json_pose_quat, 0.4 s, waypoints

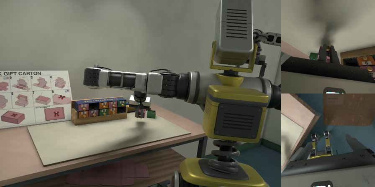R 352 -197 342, 0 0 -100, 0 -100 0, 110. L 380 338 72, 40 -2 -91, 6 100 0, 12. Base. Camera -832 280 490, 97 5 -23, 7 -99 9
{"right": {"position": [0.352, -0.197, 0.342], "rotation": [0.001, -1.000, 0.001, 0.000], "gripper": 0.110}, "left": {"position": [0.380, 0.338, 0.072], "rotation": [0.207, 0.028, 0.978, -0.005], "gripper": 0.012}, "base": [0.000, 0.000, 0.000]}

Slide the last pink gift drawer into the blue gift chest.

{"right": {"position": [0.353, -0.196, 0.342]}, "left": {"position": [0.385, 0.385, 0.070], "rotation": [0.198, -0.274, 0.939, 0.059], "gripper": 0.000}}
